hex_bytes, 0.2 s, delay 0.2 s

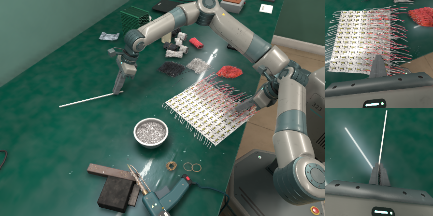R -205 703 760, -40 90 -16, -37 0 93, 4. L 334 694 649, -37 87 32, 65 0 76, 0. Camera 1575, 1 73 68, 100 -1 0

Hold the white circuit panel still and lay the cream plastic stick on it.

8958006CA8008007FFFF98007FF8008008007FFFFC
